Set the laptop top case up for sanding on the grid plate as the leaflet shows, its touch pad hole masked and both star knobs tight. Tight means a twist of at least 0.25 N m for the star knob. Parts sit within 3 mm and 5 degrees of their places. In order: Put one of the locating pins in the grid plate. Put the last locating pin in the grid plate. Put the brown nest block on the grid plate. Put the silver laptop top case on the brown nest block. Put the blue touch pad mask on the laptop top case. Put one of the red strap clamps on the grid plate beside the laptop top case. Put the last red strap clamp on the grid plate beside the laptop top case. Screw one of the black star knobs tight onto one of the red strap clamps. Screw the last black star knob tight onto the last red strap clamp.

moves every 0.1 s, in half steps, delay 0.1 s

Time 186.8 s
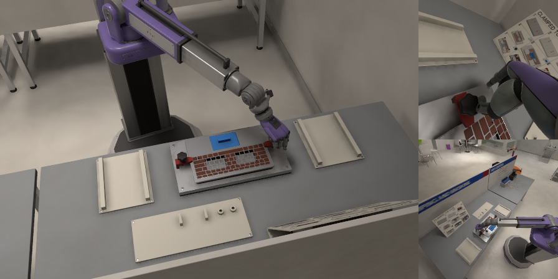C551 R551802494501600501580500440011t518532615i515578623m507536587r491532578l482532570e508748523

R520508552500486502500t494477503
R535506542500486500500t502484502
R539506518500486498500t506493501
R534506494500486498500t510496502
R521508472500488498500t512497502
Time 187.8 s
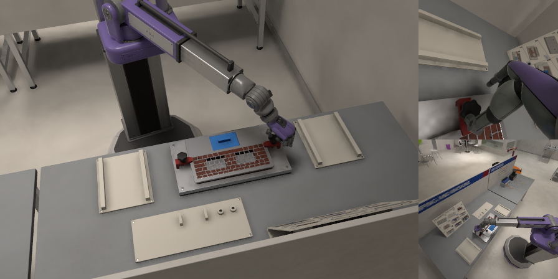C551 R555802495498600502592502461047t527496619i515578623m507536587r491532578l482532570e512748518

R475512527497484495500t488506501
R487508542499484496500t488501501
R506500549499486498500t495509501
R522496545500486498500t498510503
R532498527500486498500t501511503
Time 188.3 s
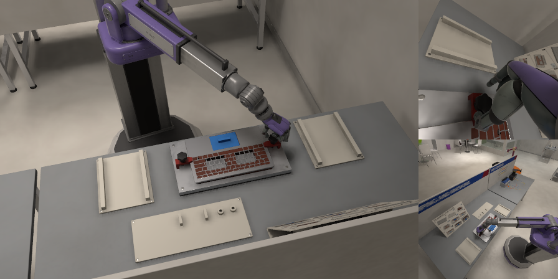C551 R554803503500600500596500473036t513506620i515578623m507536587r491532578l482532570e507749523

R532498502500486500500t502512501
R526498478500488500500t501514499
R514498460500488498500t498515498
R496498451500486498500t494512498
R477500451500484500500
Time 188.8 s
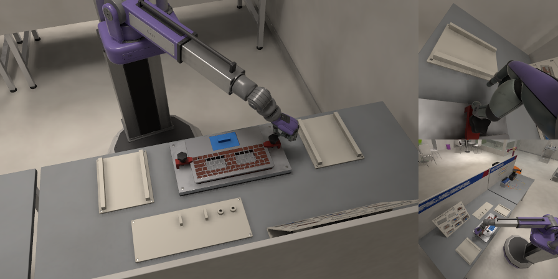C551 R560803501500600501599500484020t525522621i515578623m507536587r491532578l482532570e513750519

R464502470500486500500t489497500
R462502496500486498500t492493501
R467498525500486498500t495493501
R478496540500488500500t499493501
R485498533500492502500t504492502
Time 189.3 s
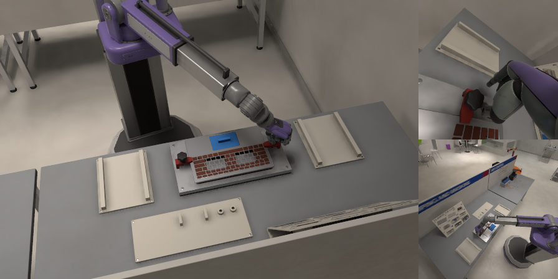C551 R553803498501600501600499497018t506525619i515578623m507536587r491532578l482532570e507750512

Rt509492502
R498498508t512496502
Rt514498501
Rt515500501
Rt514502500
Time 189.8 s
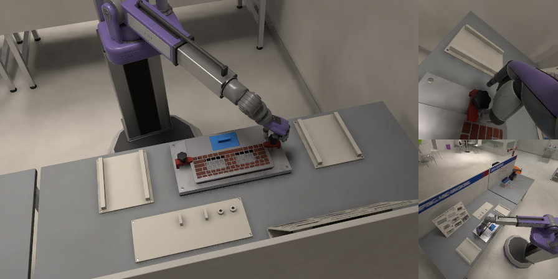C551 R552803501500600500600500500029t510513622i515578623m507536587r491532578l482532570e506750515

Rt512504500
Rt509505499
Rt506507499
Rt505508499
Rt504509499
hold
Rt503510498
Rt503512498
R504496509
R512496528t502512498
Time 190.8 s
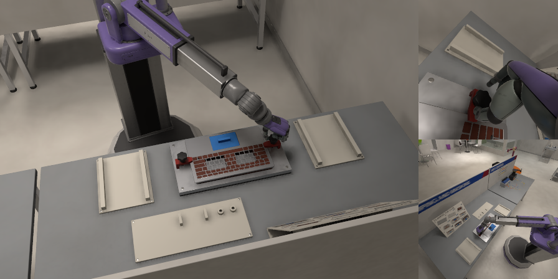C551 R551804501499600500600501500030t517513622i515578623m507536587r491532578l482532570e506750515

R523496539
R536498530t504513498
R538498504t501512498
R529498474t499504500
R515496456t497496501
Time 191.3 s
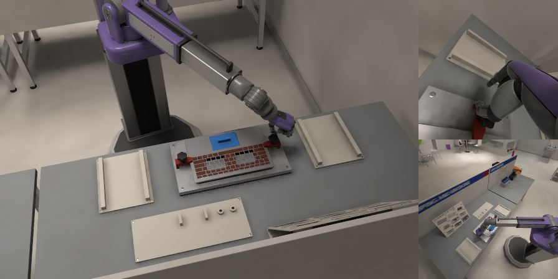C551 R558804507499600500600501500019t519524621i515578623m507536587r491532578l482532570e512750519

R496498450t495492502
R480500456t492489502
R464502472t492485502
R458502495t494483502
R464498526t498488501
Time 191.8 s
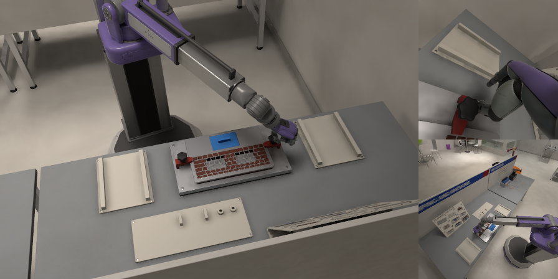C551 R557803496499600501600501500020t514522622i515578623m507536587r491532578l482532570e511750510

R478496544t500493500
R497498551t502497500
R515498545t504501500
R530498526t505505500
R536498503t504508499
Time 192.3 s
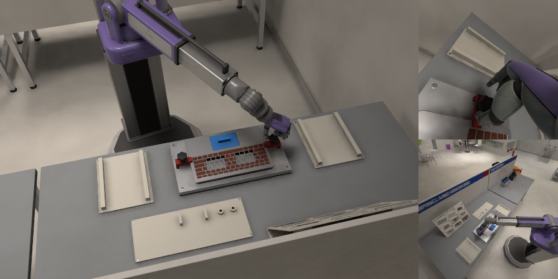C551 R553804506500600500600500500036t511507623i515578623m507536587r491532578l482532570e508750519

R531498475500500498500t502510499
R518498455t498511498
R500498444t493511498
R485498447t488512499
R469498459t482512500
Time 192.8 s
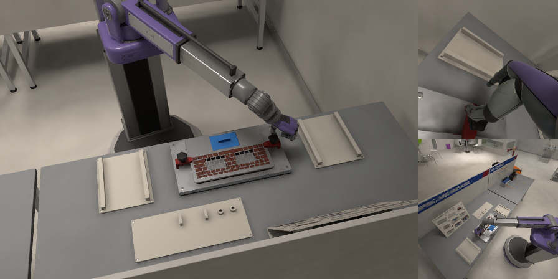C551 R559804502500600501600500499032t536510621i515578623m507536587r491532578l482532570e513750514

R455498474t474509501
R449496499t468504501
R451496512t465496502
R466498506t466489502
Rt472492500
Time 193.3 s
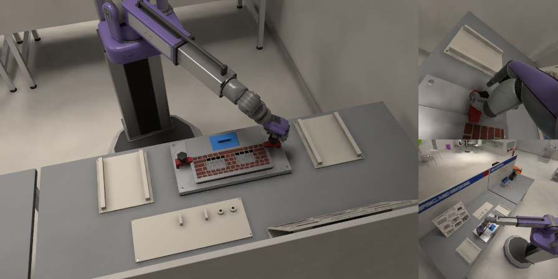C551 R550803502500600501600500498016t531527619i515578623m507536587r491532578l482532570e504750516

R500500498t490495500
Rt504496502
Rt510498502
hold
Rt505500501
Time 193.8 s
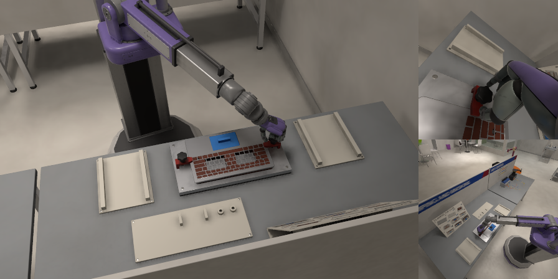C551 R549803501500600501600500500025t510517621i515578623m507536587r491532578l482532570e503750515

R498496501
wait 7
Ri500503500
Rt500503500
Rt500507500i500499500
Rt500510500i500494500
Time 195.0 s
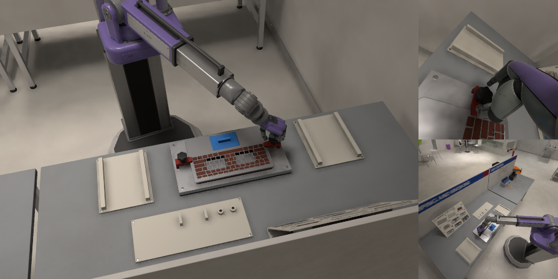C551 R549803502500600501600500500025t515518622i515581623m507536587r491532578l482532570e503750515

Rt500511500i500493500
Rt500499500i500494500
Ri500494500
Ri500492499
Rt501503499i500494500
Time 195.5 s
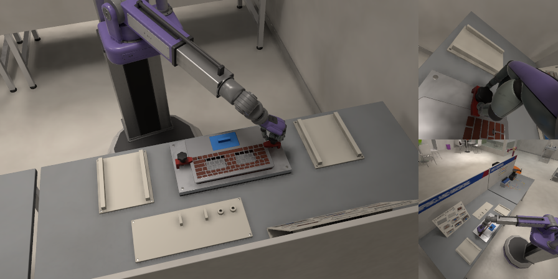C551 R549803502500600501600500500017t515522623i515572623m507536587r491532578l482532570e503749515

Rt502520494i502480496m500499497r500499497l501500499
Rt504534487i506467489m500498496r500499496l501499496
Rt505540482i508458483m500498496r500499496l502499496
Rt504535485i507463486m500498496r500499496l502499496
R498496501500506500500t504537483i507461484m500498496r500499496l502500496
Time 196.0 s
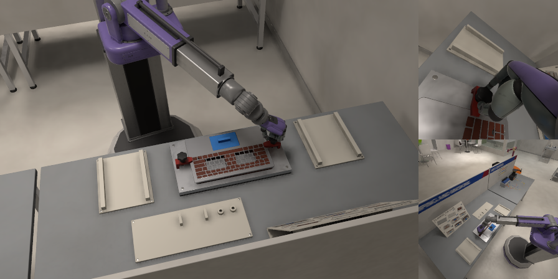C551 R549803502500600501600500500012t515524622i515568623m507534583r491531575l483531566e503750515

R498498501500514500500t505539482i508459483m500498496r500499496l501499496
R498498501500526500500t505535485i507463486m500499496r500499496l501499496
R498498501500540500500t504527490i504472491m500499496r500499496l500499496
R498498501500548500500t503520494i503479495m500499496r500499496l500500496
R498498501500548500500m500499496r500499496
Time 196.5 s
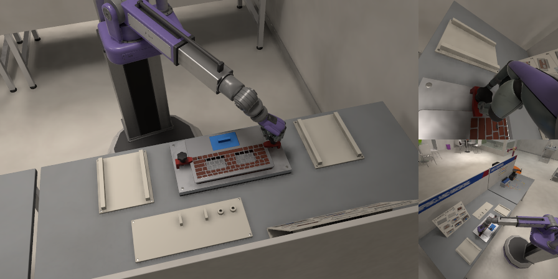C551 R549803502500600501597500476011t514524622i515568623m507532577r492529570l484530560e502749520

R498498501498548500500t504523492i504475493m500499496r500500496
R498498501498548501500t505527491i505471492m500500496r500500496l500501499
R498498501500550502500t506531488i506467489
R498496501500550500500t506535485i506462486m500501498r500500497
R499498504498550500500t508538482i506459482m500501498r500500497
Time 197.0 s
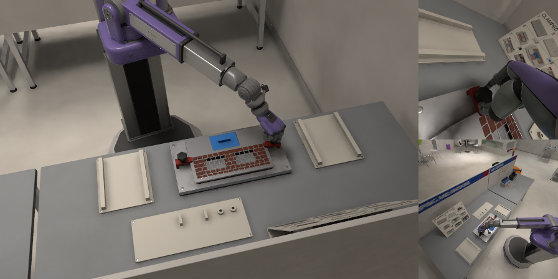C551 R548803501500600501577501436011t513524622i516568623m507532572r492529565l483531557e505749531

R498498501498548501500i508459483
R498498501500548502500
R499498504500550500500i507461484
R499498504500550500500t507537483i507462485
R499498504500550502500t507536484i507463486
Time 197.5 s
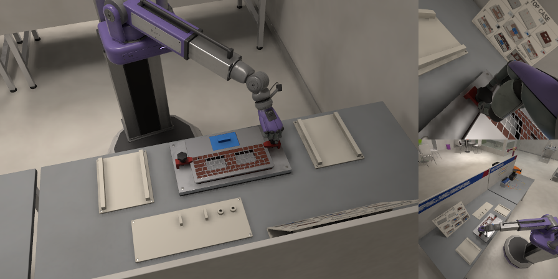C551 R548803501501600501542500409011t513525622i515568623m507533570r492529564l483531556e511749539

R500498502500550502500t508534485i506464486
R500498502500550502500t508533486i506465487
R500498502500548502500t508532486i506466488
R500498502500550500500t508532487i506466489
R500498502502550500500t509532487
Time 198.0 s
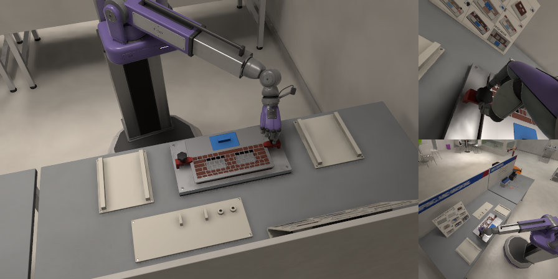C551 R548803502500600500498500400011t512525622i515568623m507533570r492529564l483531556e522749542

R500498502501550502500
R500498502501550502500
R499498504500550500500t510529489i505469490
R497498503500550500500t512528490i505471491
R497498503501550502500t513526491i503472492
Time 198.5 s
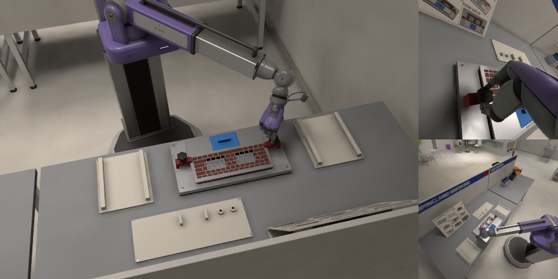C551 R548803502501600500455500411010t510525621i519568623m507533570r492529564l483531556e534750541

R501498502501542502500i499472491
R501498502502528500500t515528489i498469489
R500498502502520500500t517529489i500469490
R500498502502518500500
R500498502502518500500t519530488i500469489
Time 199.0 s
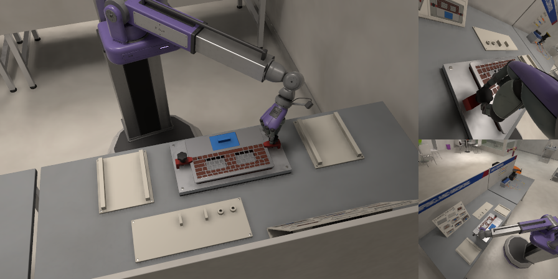C551 R548803502500600499431500427010t508526621i520568623m507533570r492529564l483531556e542750537

R499498504502518500500t520529488i501469490
R499498504502520500500t520527489i501472491
R499498504502520500500t519527490i501473492
R498498501500496500500
Ri500472491
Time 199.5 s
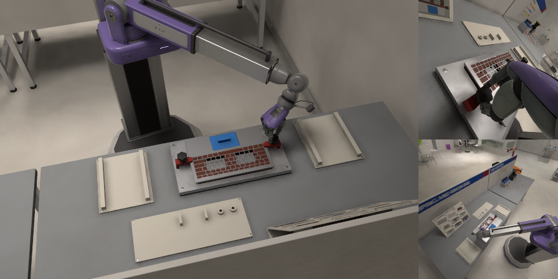C551 R548803502500600500422499437010t509525621i519568623m507533570r492529564l483531556e546750535

Ri501473492
hold
Ri499472491
R500498500t512520494i500479494r500500499
R500498502500498498500t504506499i501494499
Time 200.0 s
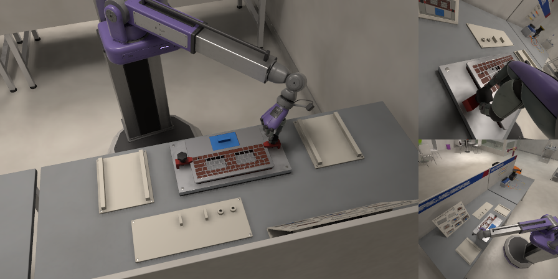C551 R548803502500600499426499433011t511525622i515568623m507533570r492529564l483531556e544750536

R502500500500492498500t501500500i503500500r499500500l499500500
R502500500502476500500t501500500i502500500r499500500l500500499
R500498500500454500500t500499500i501500500r500500499l501500500
R498498500500426498500t500499500i501500500r501500500l501500500
R498498501500406498500t500496499i502502500
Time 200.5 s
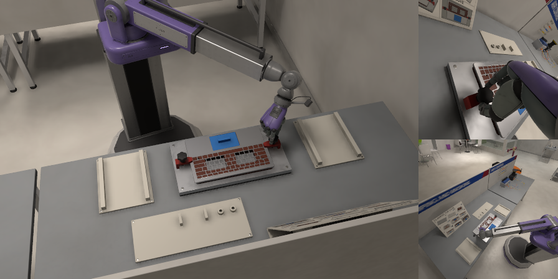C551 R549803502500600500446500416014t511523622i518571623m507533570r492528564l483531556e540750538

R496498501500396500500t501493499i501506500m500501506r500500503l500500506
R496498501499396498500t503495500i499506500m500502509r499501506l500499507
R496498501499396498500t503498501i497503500m500502509l500499508
R496496501499398498500i497500500m500502508r499502509l500500505
R496496499499414496500i498499500m499502507l500501504
